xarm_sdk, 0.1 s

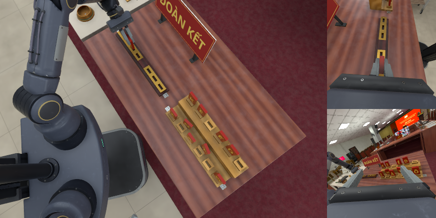R 337 -241 300, 65 75 -7, 68 -62 -39, 110. L 373 508 93, 24 -61 -76, -93 -36 -1, 11. Camera 427 -73 894, 3 26 -97, 97 -23 -3
right.set_servo_cartesian([337.2, -240.6, 300.1, -99.8, -66.8, -31.8])
right.set_gripper_position(850)
left.set_servo_cartesian([372.6, 508.0, 93.4, -179.4, -41.0, -69.5])
left.set_gripper_position(86)

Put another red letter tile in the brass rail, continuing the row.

right.set_servo_cartesian([337.4, -240.7, 300.2, -100.0, -66.8, -31.7])
left.set_servo_cartesian([372.8, 507.2, 89.9, -179.4, -41.0, -69.5])
left.set_gripper_position(1)
